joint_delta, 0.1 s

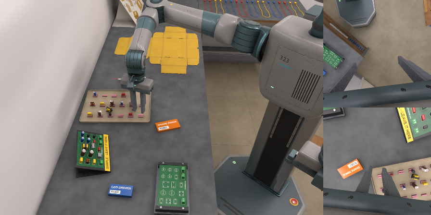R joints 104 84 -113 119 -93 80 12, 440 -499 121, 0 1 -100, 39 -92 -1, 29. L joints 115 43 -96 105 111 -96 63, 559 225 362, 0 0 -100, 0 100 0, 128. Torso joints 699. Base. Camera 1044 204 992, -53 -50 -68, -69 73 1

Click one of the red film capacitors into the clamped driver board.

R479548502438488489242500 L500499500499500500499500 B500500500
